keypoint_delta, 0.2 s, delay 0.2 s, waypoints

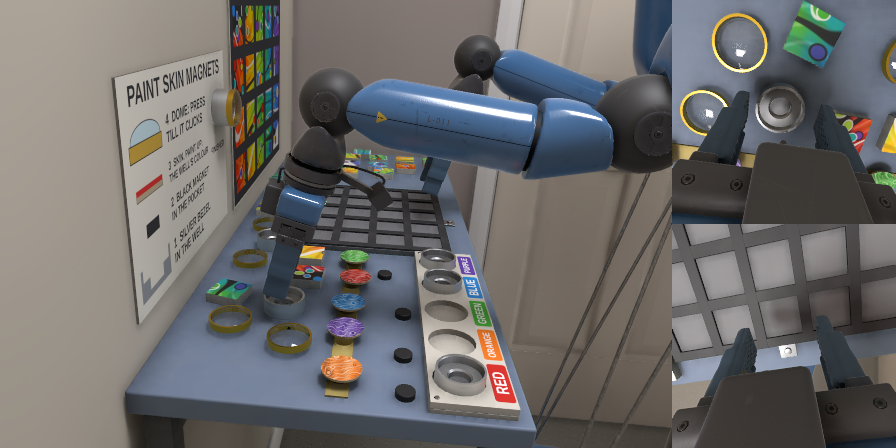R 182 290 967, -25 97 2, 9 0 100, 58. L -55 318 632, -25 97 2, 9 0 100, 63. Base. Camera 362, 1 36 93, 100 -4 0

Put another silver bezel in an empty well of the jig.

R500500500501501500501501500 L500510499499499500499499500 B499500500
